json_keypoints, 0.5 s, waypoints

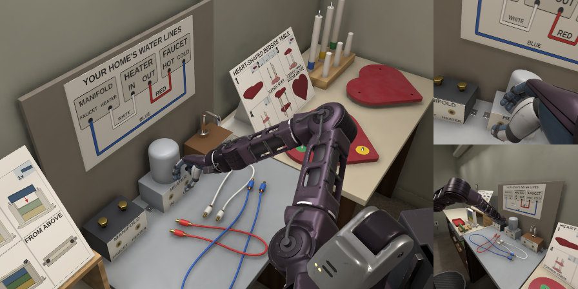R 258 -583 163, 47 11 -88, 52 -84 17, 33, tips 13 17 105, 20 62 105, 5 62 105, -8 34 56, -17 33 50. Base. Camera 300 303 1056, -12 -75 -65, -99 15 0
{"arm": {"points": [202.1, -596.5, 267.8, 244.6, -561.1, 158.1, 271.8, -605.6, 167.0], "thumb": [12.8, 16.5, 104.6], "index": [19.8, 61.9, 105.3], "middle": [5.2, 62.1, 105.4], "ring": [-8.1, 33.7, 55.9], "little": [-17.4, 33.2, 49.7]}, "base": [0.0, 0.0, 0.000]}

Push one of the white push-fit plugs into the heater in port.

{"arm": {"points": [145.0, -662.9, 201.9, 141.0, -623.5, 85.5, 183.9, -654.3, 85.6], "thumb": [12.7, 16.3, 104.7], "index": [19.8, 61.4, 105.4], "middle": [5.2, 62.2, 105.4], "ring": [-8.2, 34.0, 56.3], "little": [-17.2, 33.3, 49.6]}, "base": [-0.1, -0.1, 0.000]}
